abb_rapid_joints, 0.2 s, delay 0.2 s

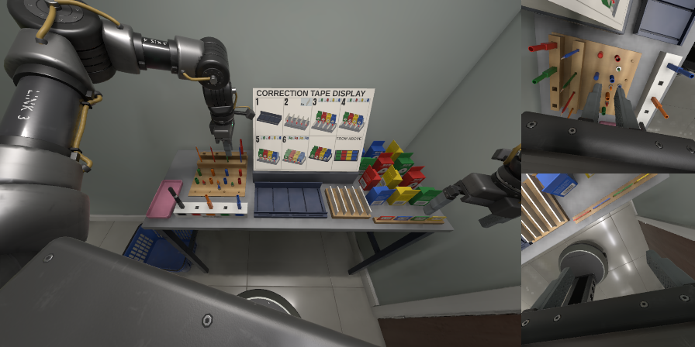R joints -39 135 32 120 -59 21 153, 445 -386 210, 0 0 -100, 0 -100 0, 110. L joints 115 30 -120 97 -70 20 80, 549 259 177, -1 -1 -100, -97 -25 1, 21. Torso joints 754. Camera 124 21 597, 63 18 -76, 27 -96 0
T_ROB_R: MoveAbsJ [-38.7,134.9,32.2,119.8,-59.2,21.1,152.8], vmax, fine, tool0;
T_ROB_R: g_MoveTo 110.0;
T_ROB_L: MoveAbsJ [115.1,29.9,-120.0,97.4,-70.4,19.8,79.9], vmax, fine, tool0;
T_ROB_L: g_MoveTo 20.5;
Set_torso [754.5];

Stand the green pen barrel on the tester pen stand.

T_ROB_R: MoveAbsJ [-38.7,134.9,32.2,119.8,-59.2,21.1,152.7], vmax, fine, tool0;
T_ROB_L: MoveAbsJ [110.0,23.3,-127.6,67.6,-69.2,28.0,58.7], vmax, fine, tool0;
